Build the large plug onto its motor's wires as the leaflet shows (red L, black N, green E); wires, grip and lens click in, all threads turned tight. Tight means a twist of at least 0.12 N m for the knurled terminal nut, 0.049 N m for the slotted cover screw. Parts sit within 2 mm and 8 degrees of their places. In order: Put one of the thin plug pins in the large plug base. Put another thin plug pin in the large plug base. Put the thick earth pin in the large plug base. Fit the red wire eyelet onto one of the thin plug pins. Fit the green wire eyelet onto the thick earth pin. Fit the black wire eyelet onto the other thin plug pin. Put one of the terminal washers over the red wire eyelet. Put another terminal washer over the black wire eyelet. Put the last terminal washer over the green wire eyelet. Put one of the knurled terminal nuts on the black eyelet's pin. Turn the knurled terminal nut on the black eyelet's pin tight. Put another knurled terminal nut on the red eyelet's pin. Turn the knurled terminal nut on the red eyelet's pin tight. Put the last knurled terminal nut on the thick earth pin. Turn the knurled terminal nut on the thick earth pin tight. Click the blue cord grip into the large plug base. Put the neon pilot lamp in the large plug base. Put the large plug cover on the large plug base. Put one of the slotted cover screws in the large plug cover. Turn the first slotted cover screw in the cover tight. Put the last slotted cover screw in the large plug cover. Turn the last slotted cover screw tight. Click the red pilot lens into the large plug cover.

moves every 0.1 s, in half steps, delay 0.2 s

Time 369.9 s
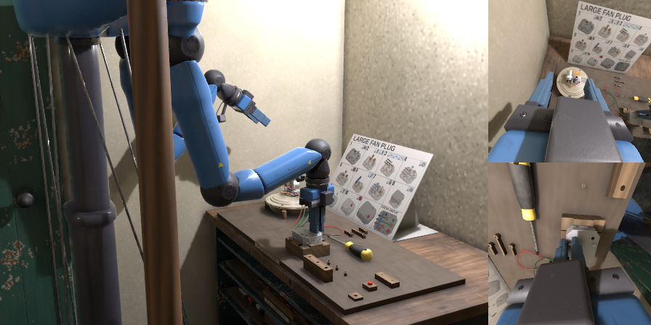C513 R552643625500600500437500422011e485597584 L518577723570564532541500409062e431599676

R498498499500388500500
R498500499500388500500
R500500500500388500500
R500500500500388500500
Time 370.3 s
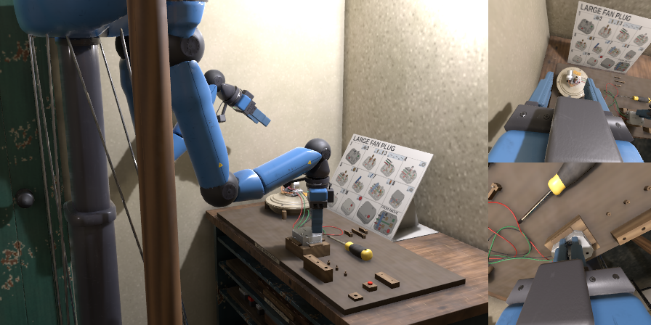C513 R552643625500600500517500401011e484597584 L518577723570564532541500409062e431599676

R500500500500390500500
R501500498500390500500
R500498500498388499500
R500498500498388499500
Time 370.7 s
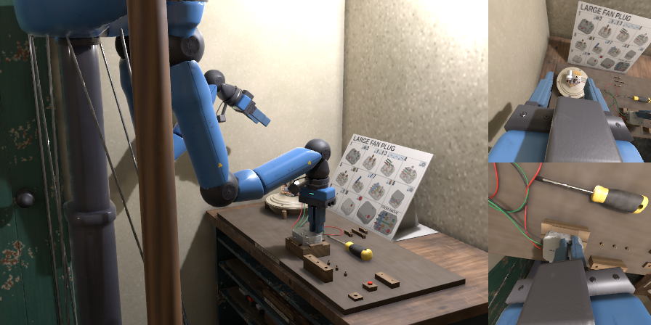C513 R552643625500600500585500448011e485597584 L518577723570564532541500409062e431599676

R500500500500388500500
R500500500500390500500
R498500499500390500500
R498500499500388500500
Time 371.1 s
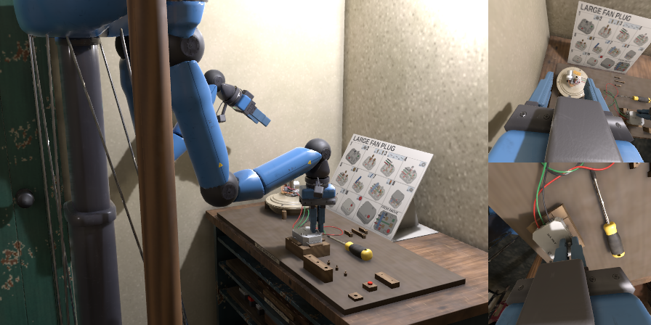C513 R552643625500600500595500530011e485597584 L518577723570564532541500409062e431599676

R500500500500388500500
R500498500500390500500
R500498500500390500500
R500500500500396500489
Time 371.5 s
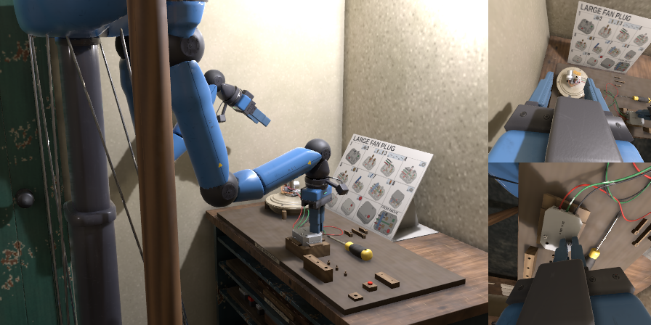C513 R552643625500600500540500592011e485597584 L518577723570564532541500409062e431599676

R500500500500438500500
R500500500500492500500
R500500500500548500500
R500500500500590500500
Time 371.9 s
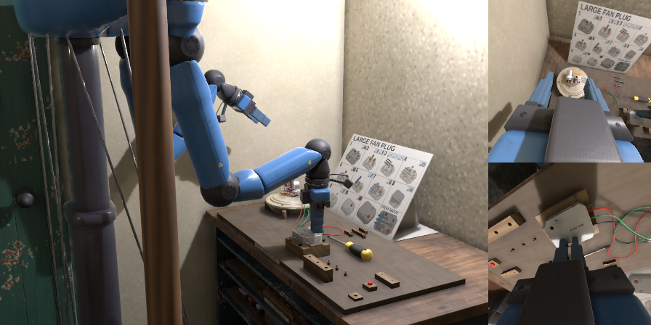C513 R552643625500600500483500599009e485597584 L518577723570564532541500409062e431599676

R500500500500608500500
R500500500500612500500
R500500500500612500500
R500500500500612500500
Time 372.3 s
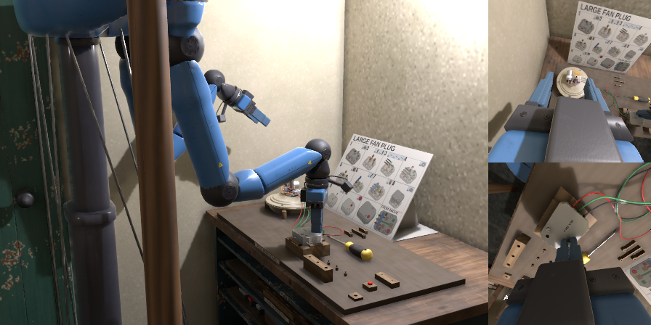C513 R552643625500600500548500588006e485597584 L518577723570564532541500409062e431599676

R500500500500612500500
R499500502500612500500
R499500502500610500500
R500500500500610500500
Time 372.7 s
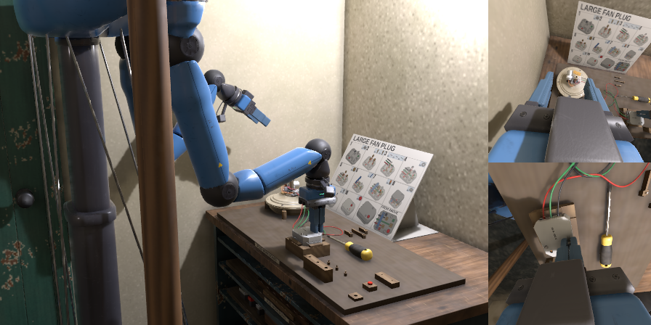C513 R552643625500600500598500520006e485597584 L518577723570564532541500409062e431599676

R502500501500612500500
R502500501500612500500
R502500501501612498500
R502500501501610498500
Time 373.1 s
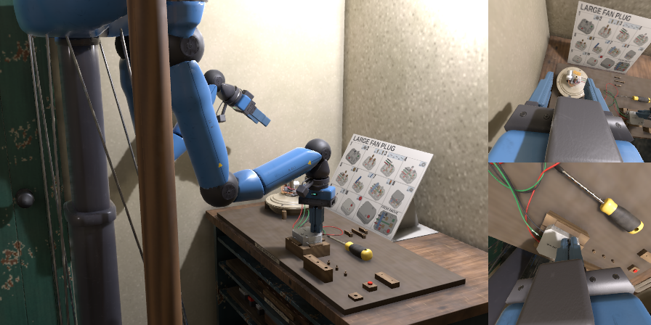C513 R551643625500600500580500440006e485597584 L518577723570564532541500409062e431599676

R502500501500610500500
R502498501500612500500
R502500501500612500500
R502500501500612500500
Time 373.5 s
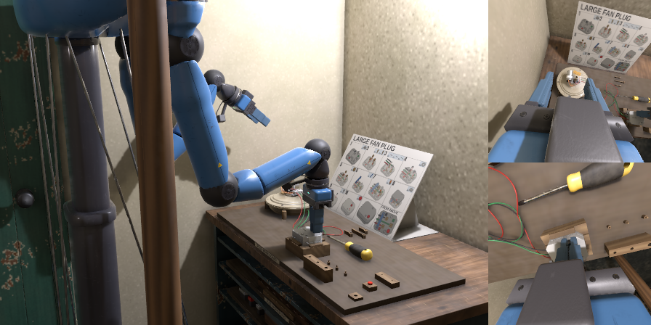C513 R551643625500600500508500400006e485597584 L518577723570564532541500409062e431599676

R502500501501612498500
R502500501501612498500
R502500501501612498500
R500498500500610500500
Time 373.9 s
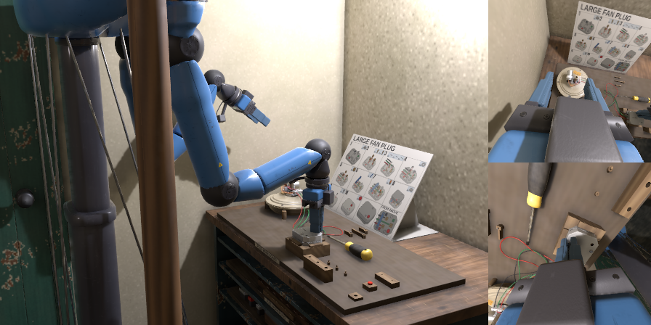C513 R551643625500600500430500429006e485597584 L518577723570564532541500409062e431599676

R500500500500610500500
R502500501500612500500
R502500501501612498500
R500500500501604498500
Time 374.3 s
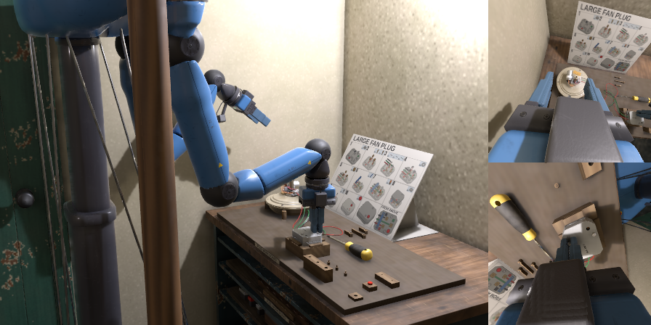C513 R552643625500600500400500505006e485597584 L518577723570564532541500409062e431599676

R500500500500564500500
R500500500500522500500
hold
hold
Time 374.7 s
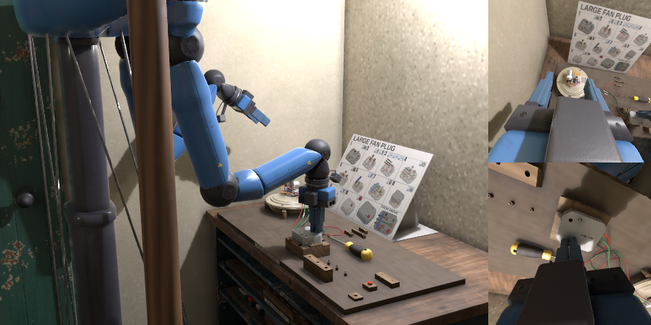C513 R552643625500600500421500561006e485597584 L518577723570564532541500409062e431599676

R500500500500500500510
R500500500500500500504
hold
hold
R500500500500492500500
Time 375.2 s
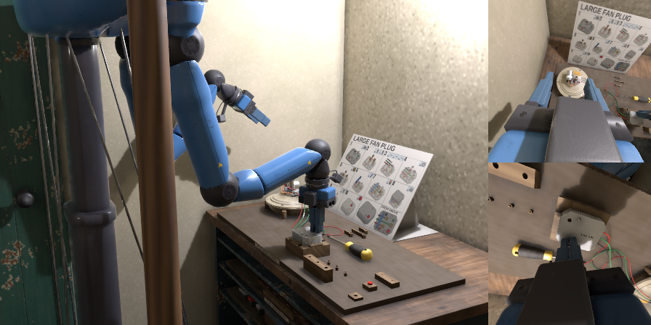C513 R552643625500600500421500562015e485597584 L518577723570564532541500409062e431599676

R498500499500456500500
R498500499500416500500
R500500500500398500500
R501500498500394500500
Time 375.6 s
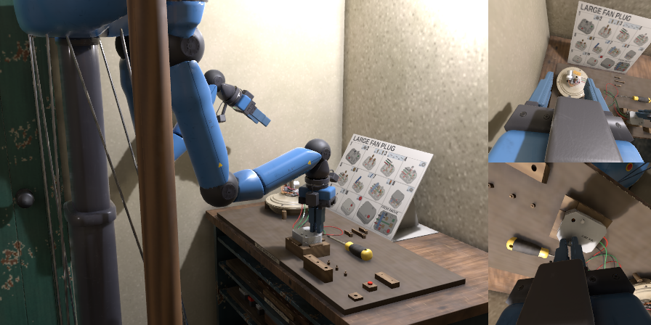C513 R552643625500600500409500542010e485597584 L518578723570564532541500409062e431599676

R501500498500394500500
R500500500500396500500
R500500500500396500500
R500500500500394500500
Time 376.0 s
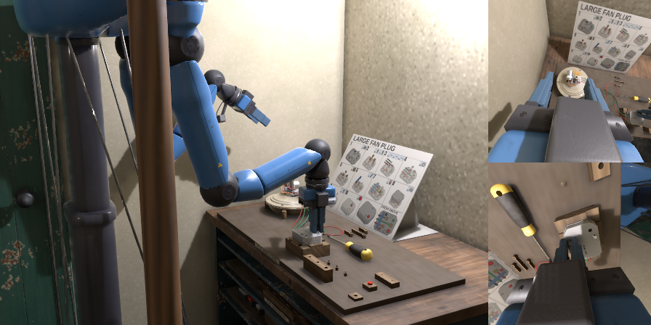C513 R552643625500600500411500454010e484597584 L518577723570564532541500409062e431599676

R500500500500394500500
R500500500500394500500
R501500498498394499500
R501500498498396499500
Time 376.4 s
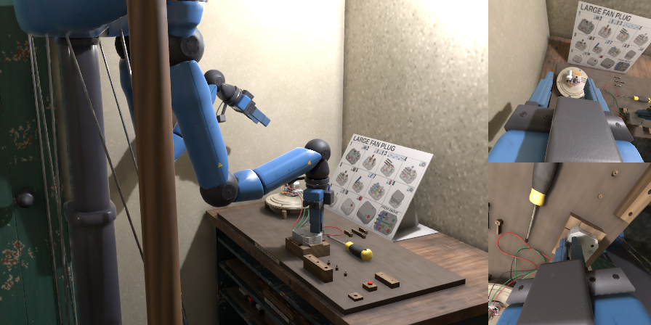C513 R552643625500600500462500407010e484597584 L518577723570564532541500409062e431599676

R500500500500396500500
R500500500500394500500
R500500500500394500500
R500500500500394500500
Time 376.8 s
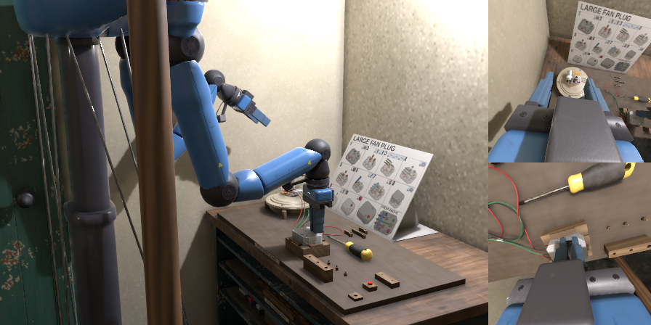C513 R552643625500600500541500409010e484597584 L518578723570564532541500409062e431599676

R500500500500394500500
R500500500498402499490
R500500500498440499500
R500500500500480500500
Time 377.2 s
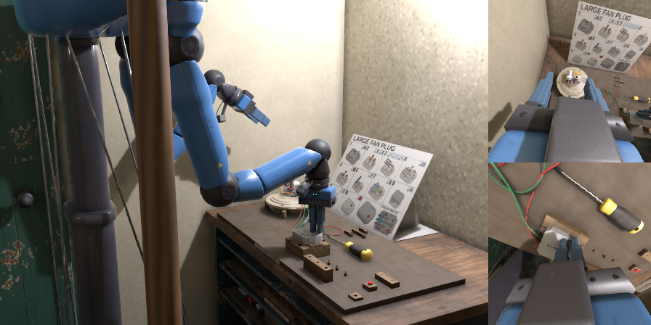C513 R552643625500600500597500474010e485597584 L518577723570564532541500409062e431599676

hold
hold
hold
R500500500500508500500
R500500500500544500500
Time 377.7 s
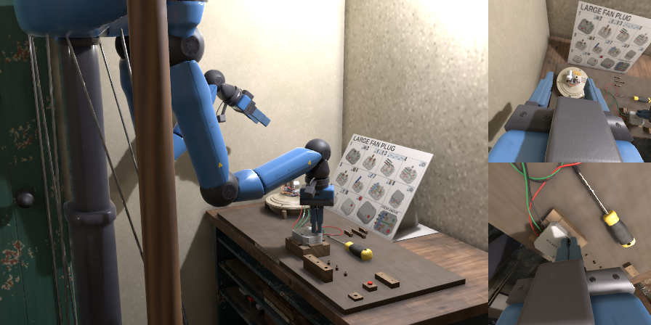C513 R552643625500600500598500483006e485597584 L518578723570564532541500409062e431599676

R500500500500584500500
R500500500500602500500
R500500500500606500500
R500500500500606500500
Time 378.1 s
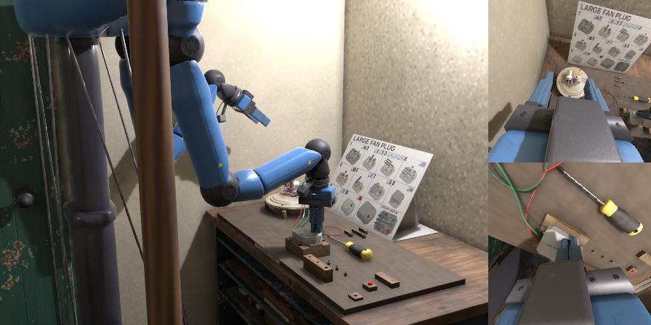C513 R552643625500600500582500443006e485597584 L518577723570564532541500409062e431599676

R498500499500606500500
R498500499500606500500
R497500501500606500500
R499500502500606500500
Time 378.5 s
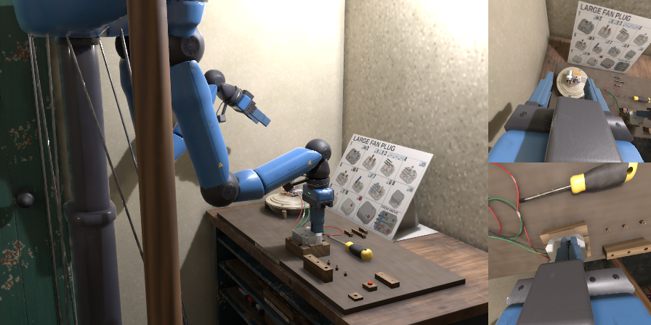C513 R552643625500600500516500401006e485597584 L518577723570564532541500409062e431599676

R499500502500606500500
R499500502501606498500
R501500503501606498500
R502500501502606501500
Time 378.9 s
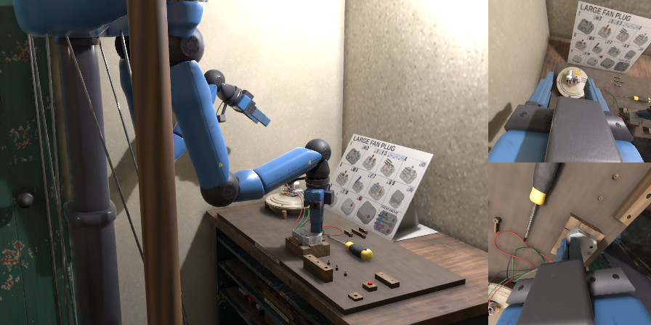C513 R551643625500600499439499420006e485597584 L518577723570564532541500409062e431599676

R502500501502606501500
R502500501501606498500
R500500500501606498500
R500500500500606500500
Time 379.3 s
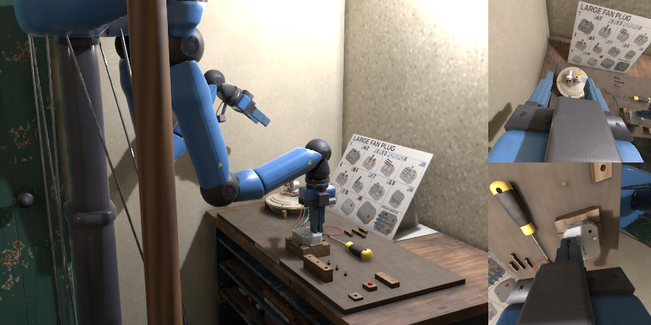C513 R552643625500600500401500489006e485597584 L518577723570564532541500409062e431599676

R500500500500598500500
R500500500500560500500
R500500500500522500500
hold
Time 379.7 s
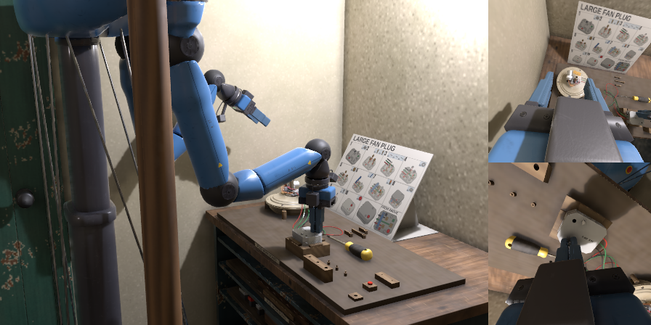C513 R552643625500600500419500558006e484597584 L518577723570564532541500409062e431599676

hold
R500500500500500500510
R500500500500500500505
hold
hold
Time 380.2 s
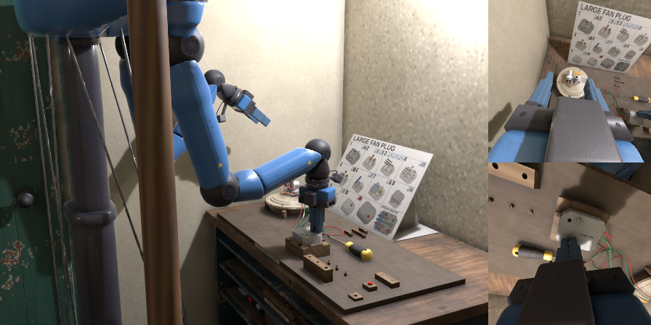C513 R552643625500600500421500562006e485597584 L518577723570564532541500409062e431599676

hold
hold
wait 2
R500490500
R501482496500498500510
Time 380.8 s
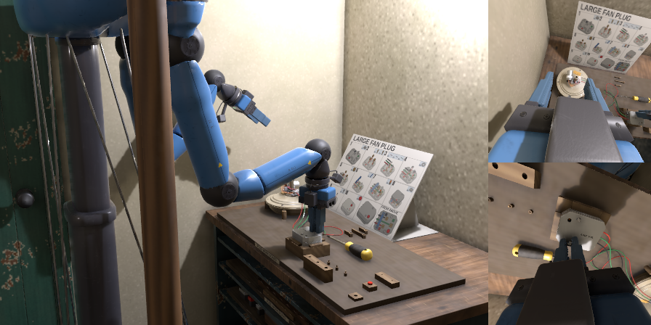C513 R552643625500600500421500562011e485597584 L518577723570564532541500409062e431599676

R510476476500488500500
R520474450500474500500
R535478414500458500500
R546486384500446500500
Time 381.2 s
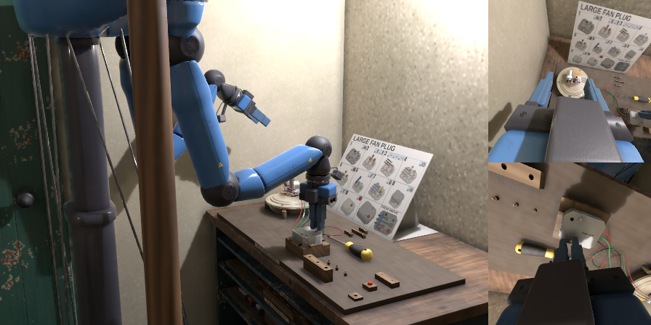C513 R553639622500600500417500556012e485597582 L518578723570564532541500409062e431599676

R552492372500440500500
R555498368498436499500
R556504367498434499500
R555512370498436499500
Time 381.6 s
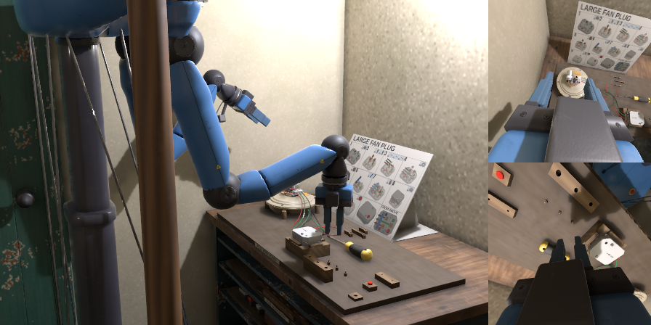C513 R562636600500600501403500524021e487597578 L518577723570564532541500409062e431599676

R548534385498440499500
R539552407498446499500
R525554439498464499500
R512544468499482497500
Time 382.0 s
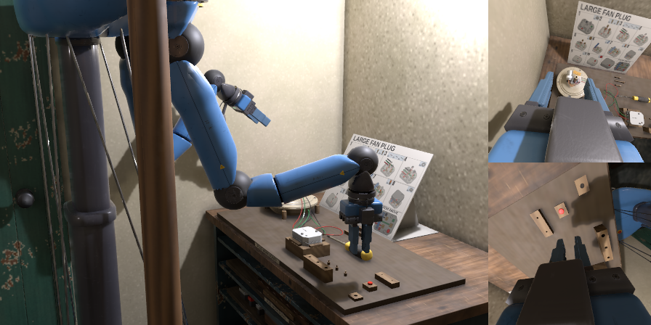C513 R574641570499600501404500472021e496594570 L518577723570564532541500409062e431599676

R504524489499492497500
hold
hold
hold
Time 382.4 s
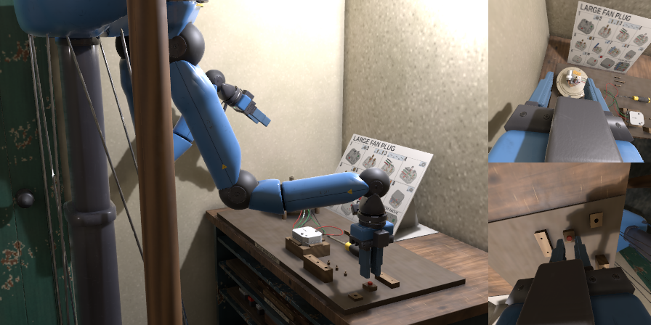C513 R577649564500600500409500459021e497594569 L518577723570564532541500409062e431599676

hold
hold
R500514500
R499526502
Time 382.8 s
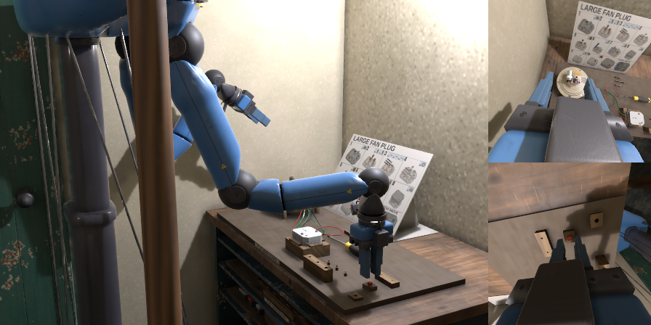C513 R577649564500600500409500459021e497594569 L518577723570564532541500409062e431599676

R497526501
R498518499
R498510499
hold
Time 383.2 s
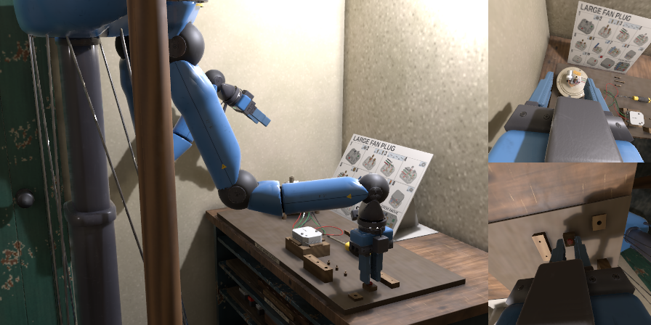C513 R576654564500600500409500459021e496594569 L518578723570564532541500409062e431599676

hold
R500498500500500500479
hold
hold
R500500500
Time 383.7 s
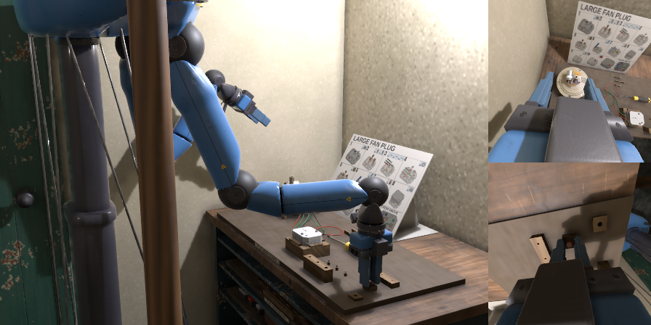C513 R576654564500600500409500459021e496594569 L518577723570564532541500409062e431599676

hold
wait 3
R500492500
R499482502
R492462512500496500500
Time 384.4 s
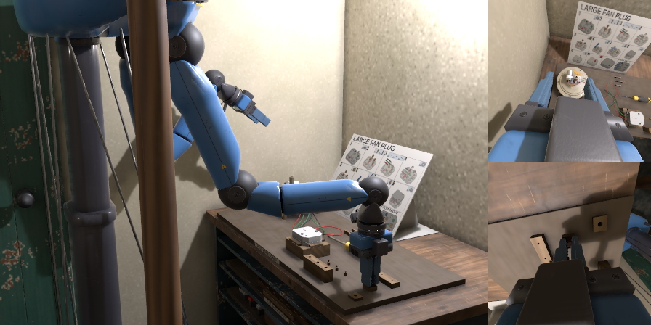C513 R576654564500600500409500459011e496594569 L518577723570564532541500409062e431599676

R480442530499492502500
R464424554499486502500
R450418579500482500500
R437442602500480500500
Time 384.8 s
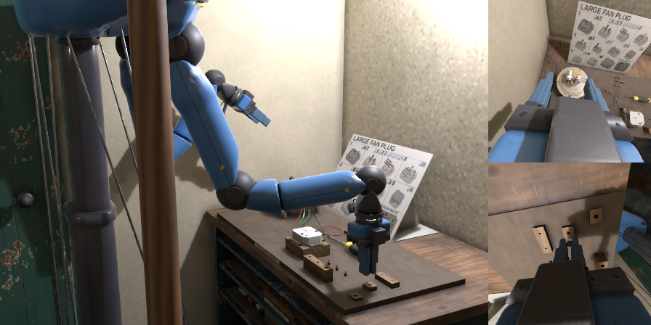C513 R574644568500600500411500455011e493595571 L518577723570564532541500409062e431599676

R428474618502480501500
R426494624503480497500
R426500624504480493500
R429508614502482501500
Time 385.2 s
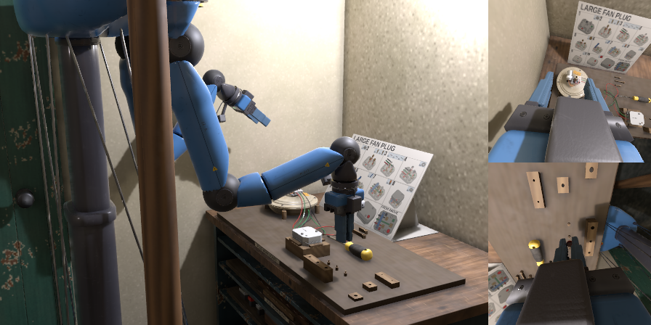C513 R560634591502600500418501442011e482598576 L518578723570564532541500409062e431599676

R436518599500484508500
R455528570500488508500
R476530538
R491520516500498500500
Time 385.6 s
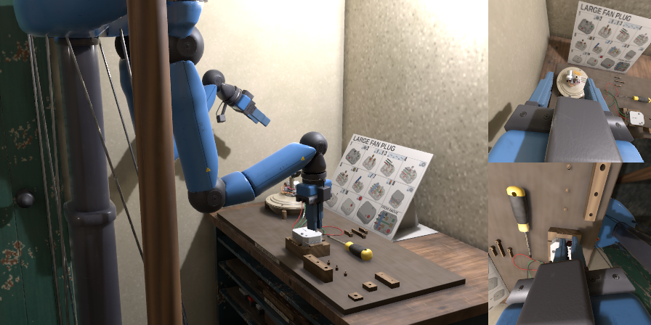C513 R545636615501600500427500432011e477599578 L518577723570564532541500409062e431599676

hold
hold
R498500499
hold
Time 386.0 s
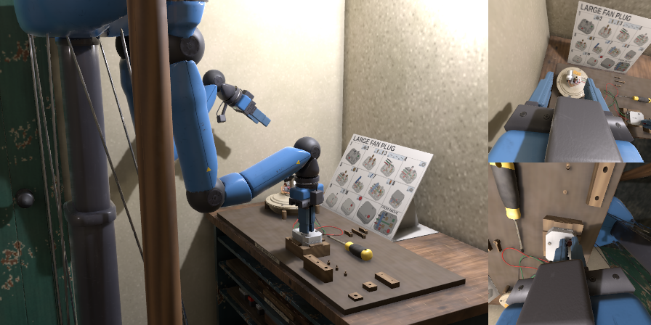C513 R544640618500600500428500431011e476599578 L518578723570564532541500409062e431599676

hold
R500504500
R500510500500498500500
R499510497
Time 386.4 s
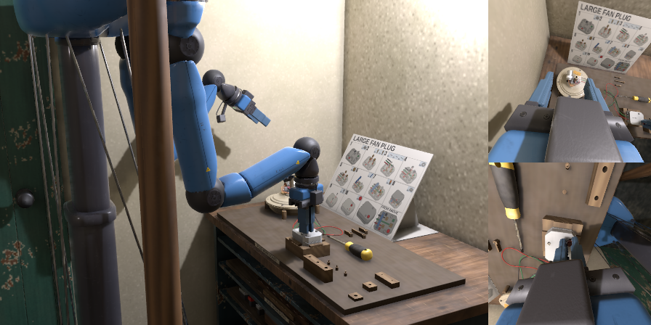C513 R543640618500600500428500431011e476599578 L518577723570564532541500409062e431599676

R498508499
R500504500
hold
hold
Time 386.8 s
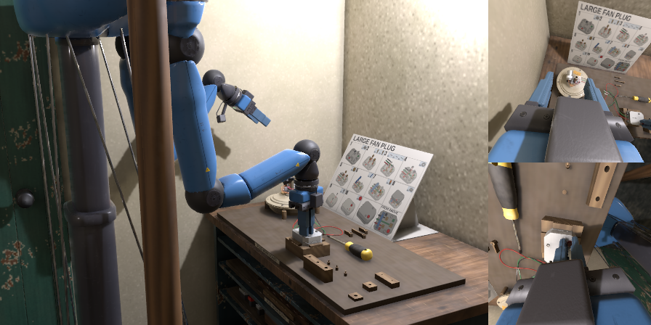C513 R543642618500600500428500430011e476599578 L518577723570564532541500409062e431599676

R500506500
R500510500
R500514500
R500516500
R500516500
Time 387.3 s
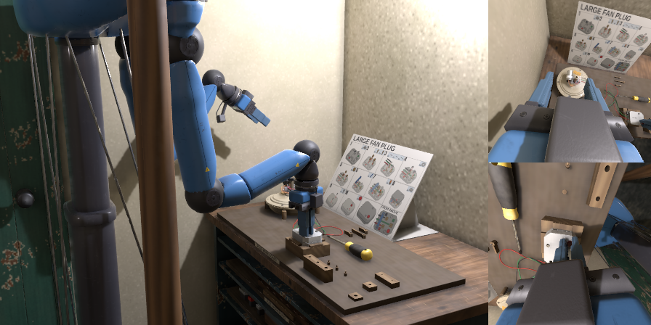C513 R543642618501600500428500430011e476599578 L517577723570564532541500409062e431599676

hold
hold
R500508500
R500502500501500503510
